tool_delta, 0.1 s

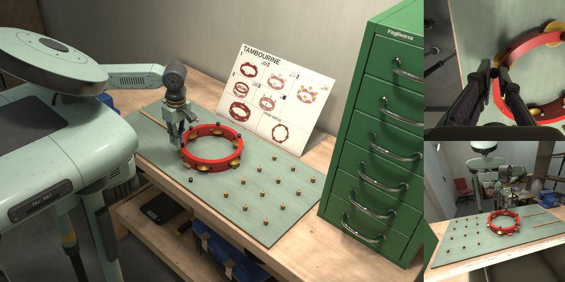R -105 828 1066, 0 100 1, 69 0 72, 12. Base. Camera 929, 1 62 79, 100 -1 0

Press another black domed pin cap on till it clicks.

R449509500500499500488 B500500500
